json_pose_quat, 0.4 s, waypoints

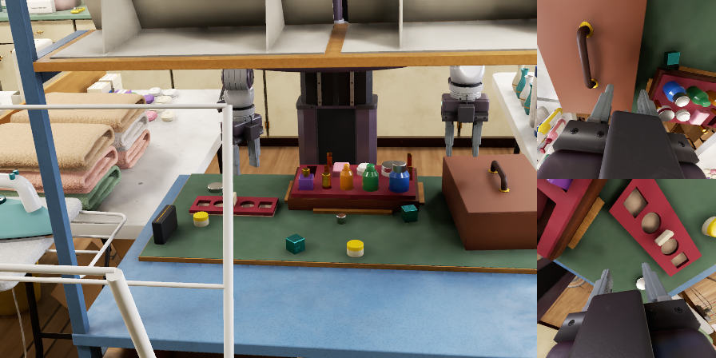R 405 -183 88, 0 0 -100, 81 -58 0, 54. L 466 322 158, 0 0 -100, -1 -100 0, 45. Base. Camera 1955 171 750, -90 -17 -40, -16 98 -6
{"right": {"position": [0.405, -0.183, 0.088], "rotation": [0.001, -0.889, -0.458, 0.000], "gripper": 0.054}, "left": {"position": [0.466, 0.322, 0.158], "rotation": [0.002, 1.000, -0.003, -0.002], "gripper": 0.045}, "base": [0.000, 0.000, 0.000]}

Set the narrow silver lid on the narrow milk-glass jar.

{"right": {"position": [0.388, -0.263, 0.058], "rotation": [-0.001, -0.916, -0.401, 0.001]}, "left": {"rotation": [0.002, 1.000, -0.003, -0.001]}}
